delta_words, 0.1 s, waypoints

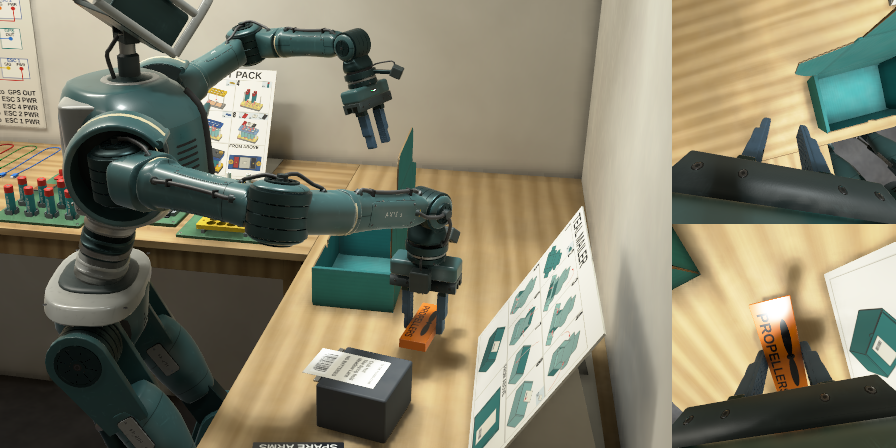R 148 717 1289, 1 100 0, 93 -1 -36, 44. L 90 551 1794, 27 95 -15, -63 5 -78, 37. Base. Camera 779, 0 38 92, 100 0 0

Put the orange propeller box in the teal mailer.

R left 95 up 25 away 18 tipaway 1 ccw 1 close 1 L right 0 B500500500
